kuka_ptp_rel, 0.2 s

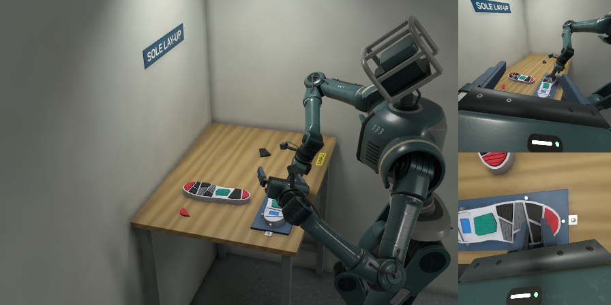R joints 88 52 -117 134 -137 74 102, 379 -194 54, 42 -5 -91, -14 -99 0, 25. L joints 23 46 5 109 -55 75 -65, 427 207 341, 18 -98 -7, -94 -15 -31, 110. Torso joints 409. Base. Camera 484 1578 1179, 6 -87 -49, -100 -5 -4

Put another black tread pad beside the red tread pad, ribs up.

R: GRIP(35.6)
